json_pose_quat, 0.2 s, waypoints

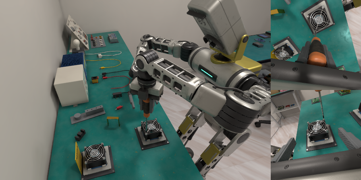R 382 -81 126, 11 92 -38, 99 -12 0, 110. L 434 52 226, 0 0 -100, -67 74 0, 29. Base. Camera 649 517 694, -28 -76 -59, -93 37 -3
{"right": {"position": [0.382, -0.081, 0.126], "rotation": [0.371, -0.622, -0.549, -0.417], "gripper": 0.110}, "left": {"position": [0.434, 0.052, 0.226], "rotation": [0.002, -0.359, 0.933, 0.001], "gripper": 0.029}, "base": [0.000, 0.000, 0.000]}

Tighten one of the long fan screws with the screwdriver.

{"right": {"position": [0.382, -0.081, 0.125]}, "left": {"position": [0.433, 0.051, 0.226], "rotation": [0.001, -0.571, 0.821, 0.001], "gripper": 0.000}}
